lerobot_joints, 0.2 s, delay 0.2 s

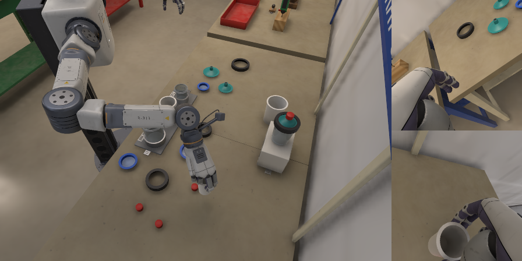R joints 39 93 -47 89 55 -73 80, 431 -705 1027, -1 -1 -100, 24 -97 1, 53, tips 15 11 125, 24 79 126, 6 79 125, -10 41 61, -21 40 55. L joints 76 89 -69 123 93 -59 2, 451 330 1092, 0 0 -100, -84 55 0, 88, tips 15 5 124, 24 -98 126, 6 -98 125, -10 -40 66, -22 -39 59. Torso joints 750. Base. Camera 342 -1063 1731, 10 62 -78, 99 -17 -1
{"right_j1.pos": 39.2, "right_j2.pos": 93.4, "right_j3.pos": -47.0, "right_j4.pos": 89.0, "right_j5.pos": 55.4, "right_j6.pos": -73.5, "right_j7.pos": 80.3, "right_grip.pos": 55, "right_thumb_x.pos": 15.0, "right_thumb_y.pos": 11.5, "right_thumb_z.pos": 124.6, "right_index_x.pos": 24.1, "right_index_y.pos": 79.3, "right_index_z.pos": 125.7, "right_middle_x.pos": 6.2, "right_middle_y.pos": 79.0, "right_middle_z.pos": 124.9, "right_ring_x.pos": -9.8, "right_ring_y.pos": 40.9, "right_ring_z.pos": 61.2, "right_little_x.pos": -21.5, "right_little_y.pos": 40.2, "right_little_z.pos": 55.4, "left_j1.pos": 76.0, "left_j2.pos": 88.6, "left_j3.pos": -68.9, "left_j4.pos": 123.1, "left_j5.pos": 92.7, "left_j6.pos": -59.1, "left_j7.pos": 1.8, "left_grip.pos": 91, "left_thumb_x.pos": 15.2, "left_thumb_y.pos": 4.6, "left_thumb_z.pos": 124.4, "left_index_x.pos": 23.7, "left_index_y.pos": -97.8, "left_index_z.pos": 125.5, "left_middle_x.pos": 6.2, "left_middle_y.pos": -98.1, "left_middle_z.pos": 125.2, "left_ring_x.pos": -10.1, "left_ring_y.pos": -39.9, "left_ring_z.pos": 66.1, "left_little_x.pos": -21.7, "left_little_y.pos": -39.1, "left_little_z.pos": 59.2, "t1.pos": 750.0, "forward.pos": 0.0, "left.pos": 0.0, "turn_left.pos": 0.0}

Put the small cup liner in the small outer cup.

{"right_j1.pos": 41.7, "right_j2.pos": 103.9, "right_j3.pos": -53.7, "right_j4.pos": 105.6, "right_j5.pos": 62.9, "right_j6.pos": -56.6, "right_j7.pos": 65.2, "right_grip.pos": 38, "right_thumb_x.pos": 15.1, "right_thumb_y.pos": 14.8, "right_thumb_z.pos": 124.5, "right_index_x.pos": 22.9, "right_index_y.pos": 75.1, "right_index_z.pos": 125.7, "right_middle_x.pos": 6.2, "right_middle_y.pos": 76.0, "right_middle_z.pos": 124.9, "right_ring_x.pos": -9.8, "right_ring_y.pos": 41.0, "right_ring_z.pos": 61.0, "right_little_x.pos": -21.2, "right_little_y.pos": 40.2, "right_little_z.pos": 55.4, "left_j1.pos": 76.0, "left_j2.pos": 88.5, "left_j3.pos": -68.9, "left_j4.pos": 123.0, "left_j5.pos": 92.7, "left_j6.pos": -59.1, "left_j7.pos": 1.8, "left_grip.pos": 91, "left_thumb_x.pos": 15.3, "left_thumb_y.pos": 4.6, "left_thumb_z.pos": 124.4, "left_index_x.pos": 23.6, "left_index_y.pos": -97.3, "left_index_z.pos": 125.5, "left_middle_x.pos": 6.3, "left_middle_y.pos": -98.5, "left_middle_z.pos": 125.2, "left_ring_x.pos": -10.1, "left_ring_y.pos": -39.9, "left_ring_z.pos": 65.8, "left_little_x.pos": -21.3, "left_little_y.pos": -39.6, "left_little_z.pos": 58.9, "t1.pos": 750.1, "forward.pos": 0.0, "left.pos": -0.1, "turn_left.pos": 0.0}
